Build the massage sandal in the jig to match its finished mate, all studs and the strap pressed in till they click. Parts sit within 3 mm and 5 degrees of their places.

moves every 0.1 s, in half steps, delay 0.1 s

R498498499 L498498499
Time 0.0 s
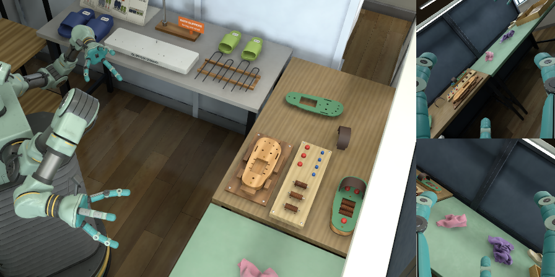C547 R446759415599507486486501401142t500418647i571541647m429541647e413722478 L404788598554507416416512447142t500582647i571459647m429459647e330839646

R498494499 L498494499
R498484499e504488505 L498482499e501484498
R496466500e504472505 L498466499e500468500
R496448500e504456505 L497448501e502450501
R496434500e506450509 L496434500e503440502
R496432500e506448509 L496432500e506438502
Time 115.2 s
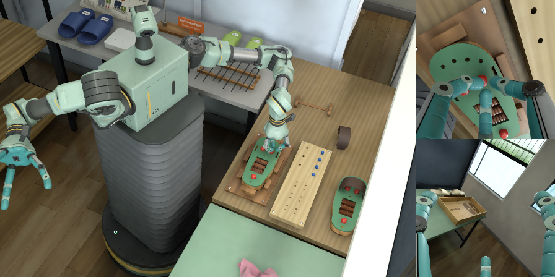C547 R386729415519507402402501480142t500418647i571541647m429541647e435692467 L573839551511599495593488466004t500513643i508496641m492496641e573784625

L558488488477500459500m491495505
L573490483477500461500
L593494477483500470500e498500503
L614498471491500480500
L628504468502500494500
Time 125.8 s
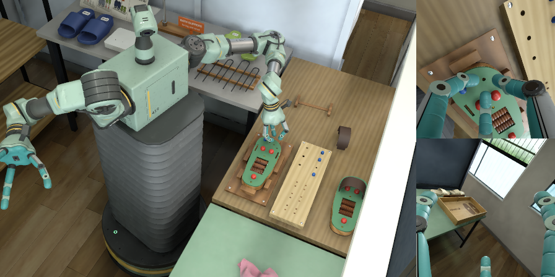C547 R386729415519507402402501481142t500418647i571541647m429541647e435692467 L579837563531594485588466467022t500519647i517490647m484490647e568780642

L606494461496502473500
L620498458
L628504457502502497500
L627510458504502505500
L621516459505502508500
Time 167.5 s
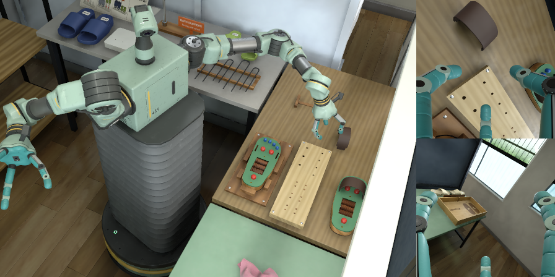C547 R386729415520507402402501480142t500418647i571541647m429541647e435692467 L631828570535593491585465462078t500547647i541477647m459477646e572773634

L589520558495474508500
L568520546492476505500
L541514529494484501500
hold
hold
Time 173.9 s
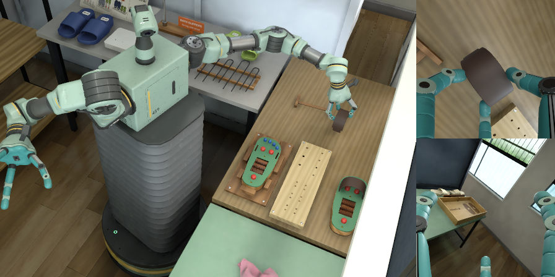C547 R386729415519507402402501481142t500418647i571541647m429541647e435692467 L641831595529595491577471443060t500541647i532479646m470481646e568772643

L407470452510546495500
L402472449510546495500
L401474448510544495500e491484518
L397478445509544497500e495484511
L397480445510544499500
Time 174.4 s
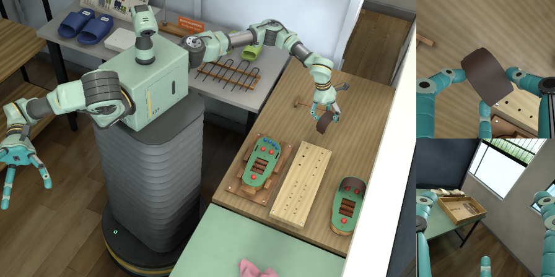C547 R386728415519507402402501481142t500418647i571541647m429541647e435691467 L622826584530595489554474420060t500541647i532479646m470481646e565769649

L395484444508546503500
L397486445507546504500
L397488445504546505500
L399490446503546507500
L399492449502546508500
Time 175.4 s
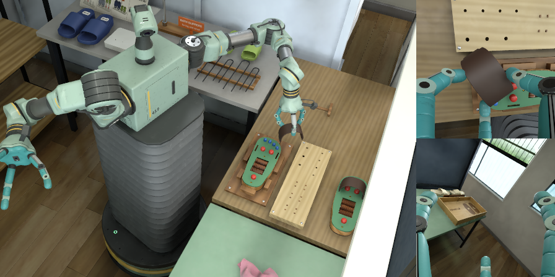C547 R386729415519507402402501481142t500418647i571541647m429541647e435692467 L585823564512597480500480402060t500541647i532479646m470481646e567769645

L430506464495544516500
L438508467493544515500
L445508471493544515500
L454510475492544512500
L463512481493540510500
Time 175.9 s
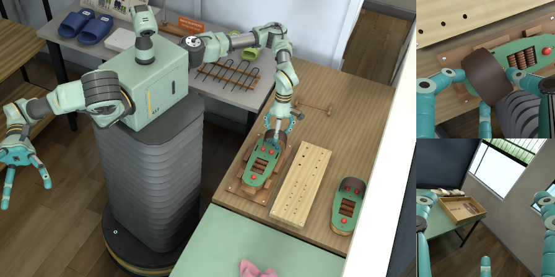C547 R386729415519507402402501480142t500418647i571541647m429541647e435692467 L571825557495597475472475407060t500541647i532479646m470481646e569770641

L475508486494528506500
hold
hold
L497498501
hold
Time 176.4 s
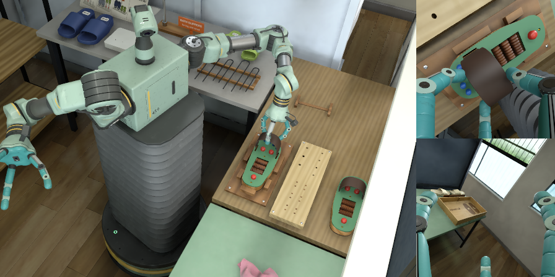C547 R386729415519507402402501480142t500418647i571541647m429541647e435692467 L567827555488596474459471413060t500541647i532479646m470481646e570772640

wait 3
L499498502
hold
hold
L500510504502500501500
L500520504
L500528504
L499526502
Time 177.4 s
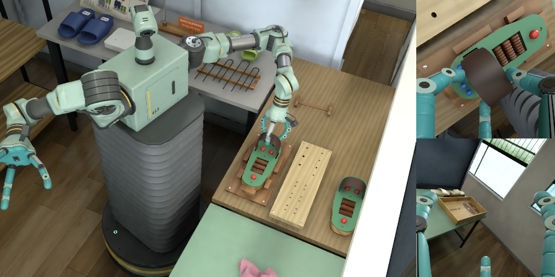C547 R386729415519507402402501480142t500418647i571541647m429541647e435692467 L568829555487596474460471413060t500541647i532479646m470481646e569773640

L499522502
L497520501
L497520501
L497518501
L499512502
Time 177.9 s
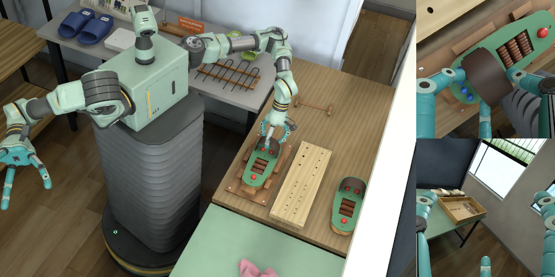C547 R386729415519507402402501480142t500418647i571541647m429541647e435692467 L568834555487596474460471413060t500541647i532479646m470481646e569775640

L499506502
hold
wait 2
Lt500498499i500502499m498500500
Lt500502500i505500500m494498501
Lt500504500i508498501m491496501
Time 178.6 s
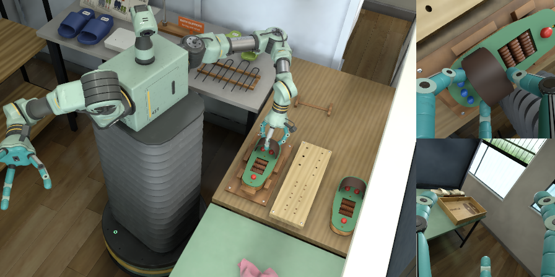C547 R386729415519507402402501480142t500418647i571541647m429541647e435692467 L568836555487596474460471413064t500542647i533480646m467480646e569775640

Lt500504500m491496501
L497498501499502502500t500503500i506498500m494497500
Li502499500
Lm499500500
L500498500500500500500
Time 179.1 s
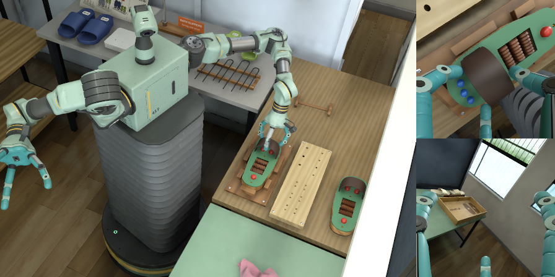C547 R386729415519507402402501480142t500418647i571541647m429541647e435692467 L568836555486596474459471414076t500546647i540477647m460477647e569775640

hold
hold
L497496501
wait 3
L499482502
L499468502
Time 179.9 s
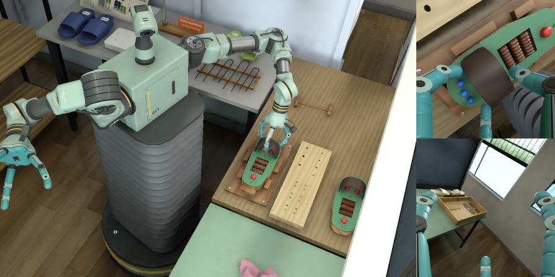C547 R386729415519507402402501480142t500418647i571541647m429541647e435692467 L568835555486596474459471413076t500546647i540477647m460477647e569775640

L497456501501500498500
L494458498504500498500t500496500i496502500m504502500
L493468496508500495500t500488500i489506500m511506500
L494480494513500494500t500488500
L494488494517500492500t500488500i489506500m511506500e518480461
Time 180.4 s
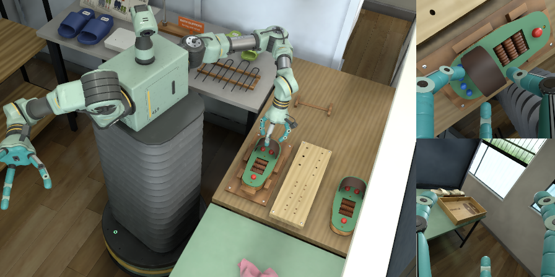C547 R386729415519507402402501481142t500418647i571541647m429541647e435692467 L567829555488597477459475412058t500536647i532482647m468482647e570772638

L494492494518500490500t500488500i489506500m511506500e518482454
L493492496518500490500t500488500i489506500m511506500
L493494496518500490500t500488500i489506500m511506500
L493494496518500490500t500489500i489506500m511506500
L493496496518500490500t500496499i495503498m505503498
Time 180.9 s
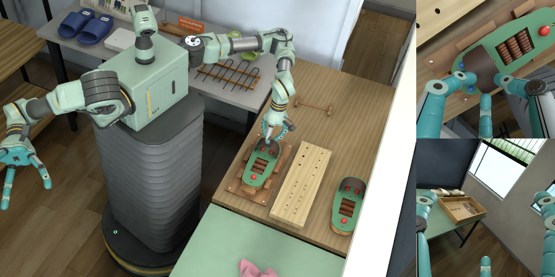C547 R386729415519507402402501481142t500418647i571541647m429541647e435691467 L567828554495599491458490410021t500517647i516491647m484491647e573769630

L493494493518500490500t500497499i497502499m503502499
L494496494517500492500t500498499i497502498m503502498
L495496497512500493500t500495499i495503498m505503498
Lt500501500i500500501m500500501
Lt500498499i497502499m503502499
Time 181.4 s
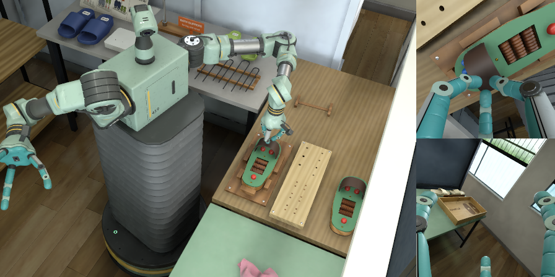C547 R386729415519507402402501481142t500418647i571541647m429541647e435691467 L566827553500600500457500409011t500514645i512493645m488493645e575767623

Lt500500501i501500502m499500502
Lt500498500i498501499m501501499
Lt500498500i498501499m502501499
Lt500501501i501499501m500499501
Lt500501501
hold
Lm499500500
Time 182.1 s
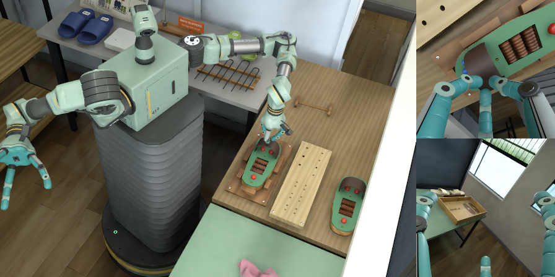C547 R386729415519507402402501480142t500418647i571541647m429541647e435691467 L566827553500600500457500410013t500514647i513493647m488493646e576767623

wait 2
L497510501
L497524501
L497536501
L499538502
hold
L500528504t500502501i500501500
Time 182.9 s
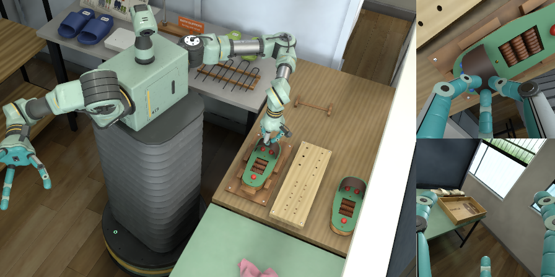C547 R385729415520507402402501480142t500418647i571541647m429541647e435691466 L566830552501600499457499410012t500512645i512491646m487493646e575768623

L501528506503500502500i500502500
Lt500503502
Lt500500501i496504498m504503498
Lt500494497i490508494m511507494
L501518506t500488494i482512489m518511489
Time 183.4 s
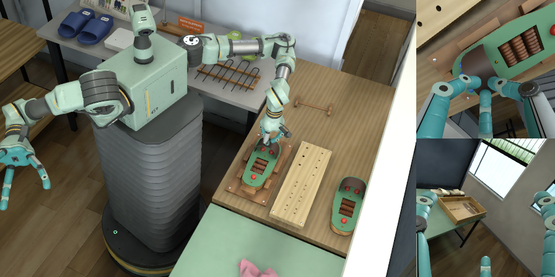C547 R385729414520507402402501480142t500418647i571541647m429541647e435692466 L565831552501600499457499410008t500511644i511492645m490494644e576769622

L502498508t500487494i481513488m517510489
L506476516503496499500t500493497i490506493m510505493
L511456524498494496500t500510503i506496501m494496501
L517438532494490491500t500528504i525486504m475485504
L526430545488486485500t500534504i531482505m469481505
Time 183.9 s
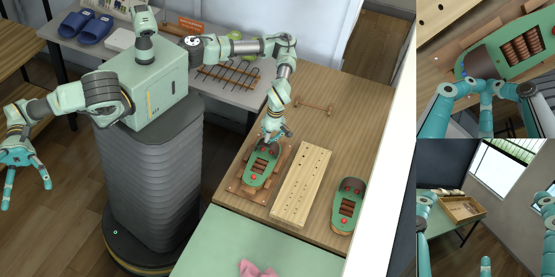C547 R386729415520507402402500480142t500418647i571541647m429541647e435691467 L567828554501600499459500409003t500512644i508496642m492496642e575766625

L536432559486482481500
L543436566484480480500i514492501
L547442571485478479500
L549446575484478477500
L550452578482476476500
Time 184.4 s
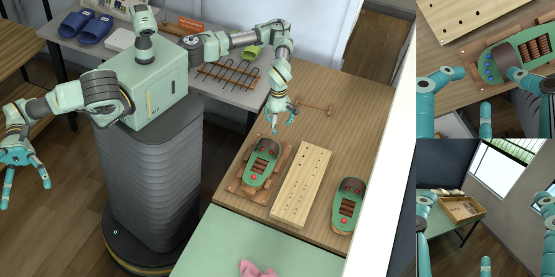C547 R386729415520507402402501480142t500418647i571541647m429541647e435691467 L576814567516598490472494404069t500543647i537479647m463479647e569762643

L552458579480474475500
L549464575480474475500
L544472569484476477500
L531480551488482482500
L518488531
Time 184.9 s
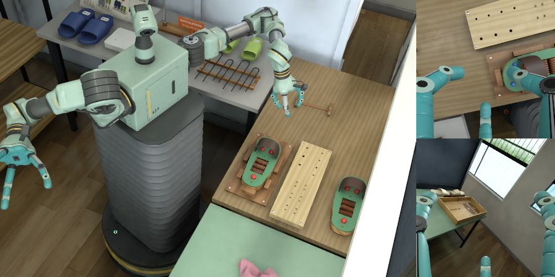C547 R386729415519507402402501480142t500418647i571541647m429541647e435691466 L587807581534592482487485402070t500543647i537479647m463478647e557762661

hold
L501496503
hold
hold
hold
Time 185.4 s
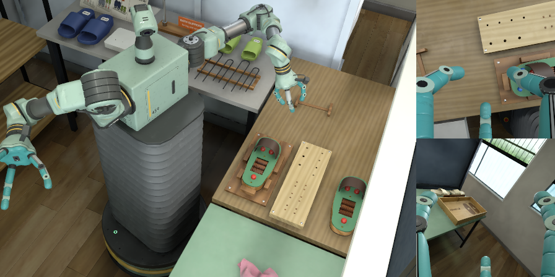C547 R386729415520507402402501480142t500418647i571541647m429541647e435691466 L588807582536592481488484402070t500543647i537479647m463478647e556762663

hold
hold
hold
hold
hold
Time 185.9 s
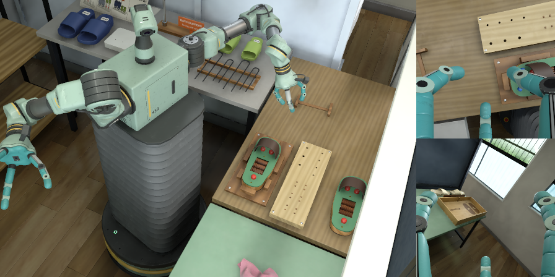C547 R386729415519507402402501480142t500418647i571541647m429541647e435691466 L588807583536591481488484402070t500543647i537479647m463478647e556762662

hold
hold
hold
hold
hold
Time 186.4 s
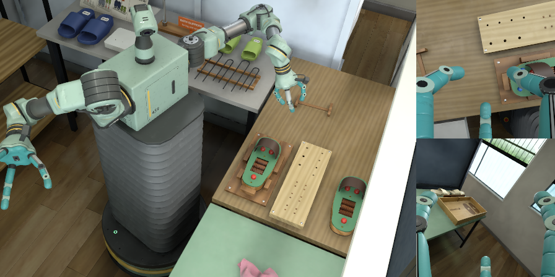C547 R386729415519507402402501480142t500418647i571541647m429541647e435691466 L588807582536592481488484402070t500543647i537479647m463478647e556762662

done
